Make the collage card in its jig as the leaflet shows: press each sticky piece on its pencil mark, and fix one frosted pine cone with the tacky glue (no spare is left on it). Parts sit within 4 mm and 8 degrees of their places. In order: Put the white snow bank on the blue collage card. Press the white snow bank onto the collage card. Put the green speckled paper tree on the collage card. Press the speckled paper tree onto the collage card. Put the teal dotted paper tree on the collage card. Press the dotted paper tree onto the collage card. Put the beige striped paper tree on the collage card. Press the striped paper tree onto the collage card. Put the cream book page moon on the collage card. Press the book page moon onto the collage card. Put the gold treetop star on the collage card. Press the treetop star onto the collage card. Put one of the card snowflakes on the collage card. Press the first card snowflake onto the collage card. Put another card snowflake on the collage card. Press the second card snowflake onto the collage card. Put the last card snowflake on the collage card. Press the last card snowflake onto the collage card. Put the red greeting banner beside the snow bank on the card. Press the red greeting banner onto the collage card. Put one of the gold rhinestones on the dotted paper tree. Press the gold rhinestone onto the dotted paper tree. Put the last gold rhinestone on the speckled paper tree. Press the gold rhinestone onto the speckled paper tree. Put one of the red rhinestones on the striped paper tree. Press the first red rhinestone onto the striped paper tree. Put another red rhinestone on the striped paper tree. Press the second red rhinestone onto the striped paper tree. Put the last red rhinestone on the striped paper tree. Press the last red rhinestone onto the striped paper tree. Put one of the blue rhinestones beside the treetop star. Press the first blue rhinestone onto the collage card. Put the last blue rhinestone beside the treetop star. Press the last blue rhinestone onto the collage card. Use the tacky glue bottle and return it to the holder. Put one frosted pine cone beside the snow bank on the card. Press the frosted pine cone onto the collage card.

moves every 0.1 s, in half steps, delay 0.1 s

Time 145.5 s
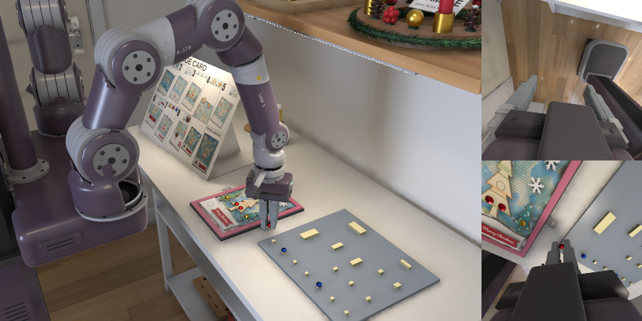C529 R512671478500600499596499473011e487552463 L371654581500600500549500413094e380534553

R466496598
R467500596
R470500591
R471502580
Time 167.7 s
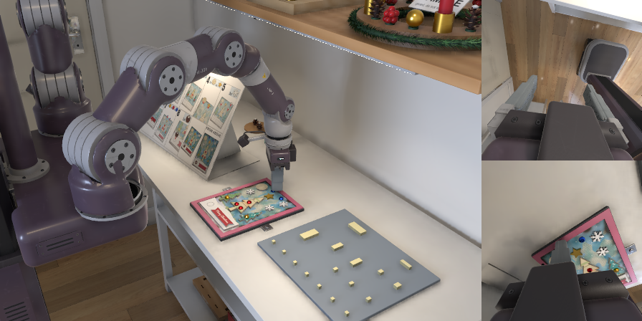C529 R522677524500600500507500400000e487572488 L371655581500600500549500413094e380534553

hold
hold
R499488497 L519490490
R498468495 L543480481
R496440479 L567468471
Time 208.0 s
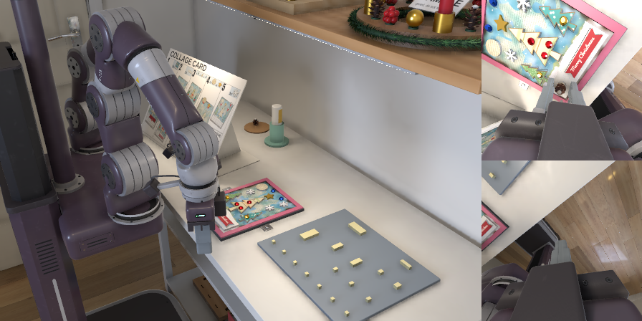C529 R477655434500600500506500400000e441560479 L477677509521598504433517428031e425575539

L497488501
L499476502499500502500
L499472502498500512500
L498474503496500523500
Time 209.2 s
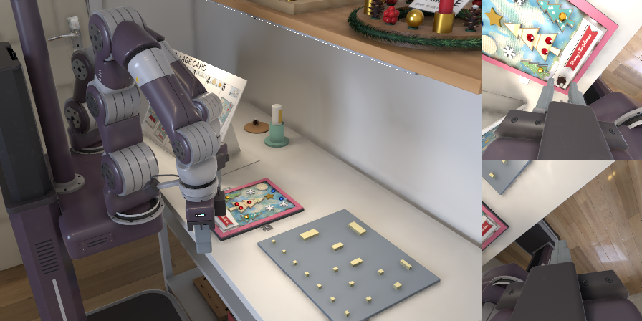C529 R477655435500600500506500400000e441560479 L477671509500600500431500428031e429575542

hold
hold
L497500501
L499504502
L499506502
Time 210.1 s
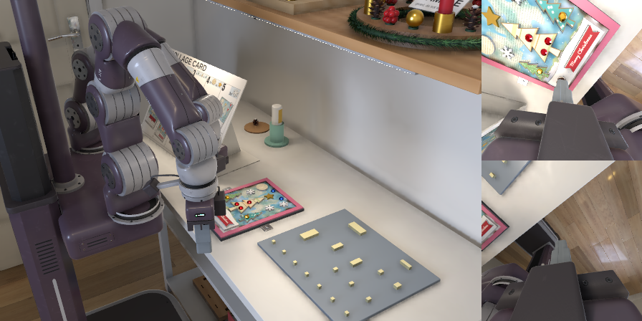C529 R477655435500600500506500400000e441560479 L477672509500600500431500428000e430576541

L499488502
L496470503
L489444503
L477428508
L455432516
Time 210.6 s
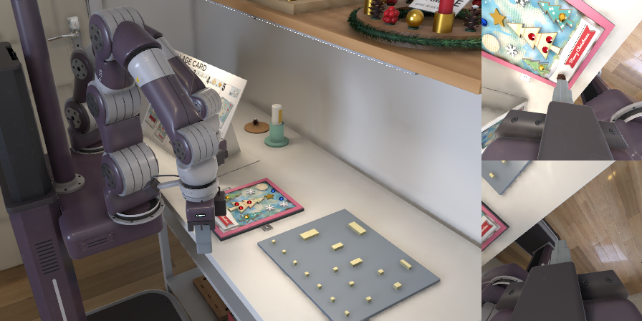C529 R477655435500600500506500400000e441560479 L476668509500600500431500428000e427573543

L436450520500500500540
L439470519500500500540
L456488514500500500540
L476498510501500503540
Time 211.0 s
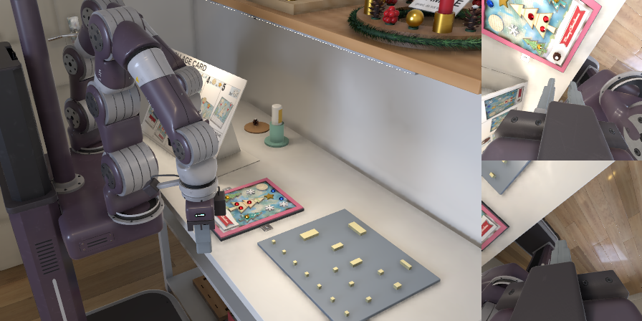C529 R477655435500600500506500400000e441560479 L465655513501600500431500428040e416565549

L493500505501500503540
L499498502500500500514
L499498502500500500500
R499498502500500500540
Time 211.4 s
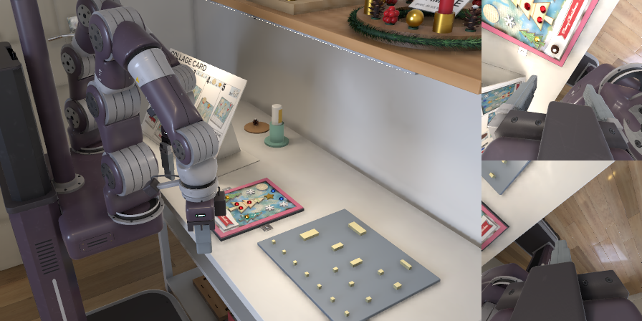C529 R477655434500600500506500400000e441560479 L463655514500600500431500428094e414564550

R499498502500500500540
R499498502500500500540
R499498502500500500540
R499498502500500500540
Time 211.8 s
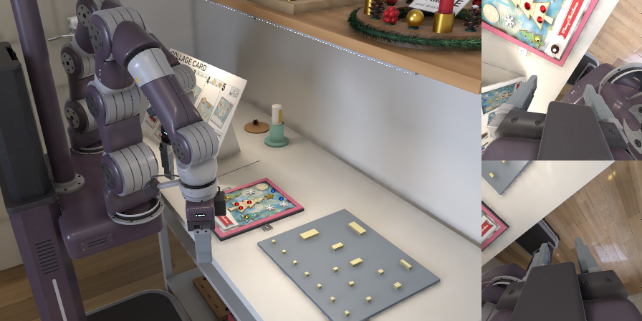C529 R477655435500600501506501400053e441560479 L462655514500600500431500428094e414565550

R499498502500500500514
hold
hold
hold
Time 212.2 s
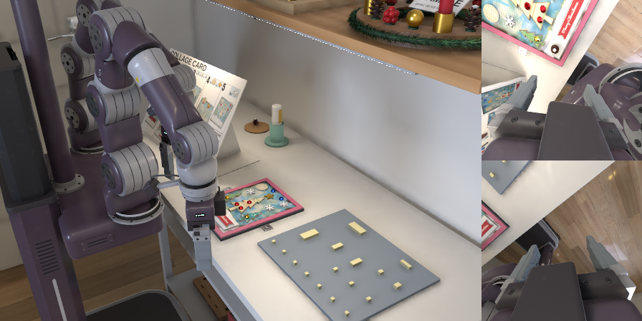C529 R477655435500600501506501400094e441560479 L462655514500600500431500428094e414565550

hold
hold
hold
hold
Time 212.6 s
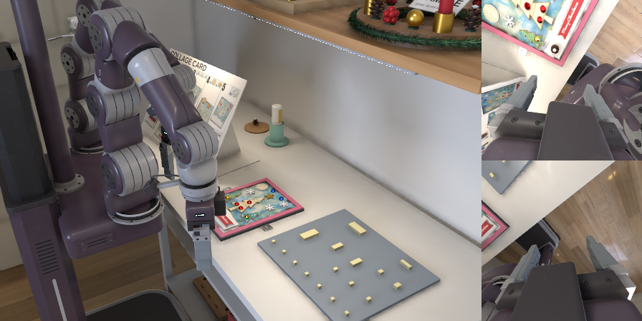C529 R477655435500600501506501400094e441560479 L462655514500600500431500428094e414565550

hold
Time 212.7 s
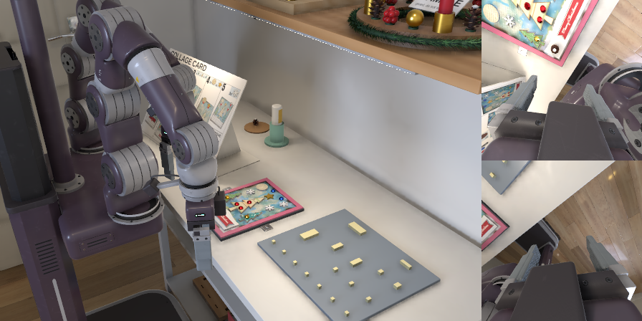C529 R477655435500600501506501400094e441560479 L462655514500600500431500428094e414565550

hold
hold
hold
hold
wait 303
done
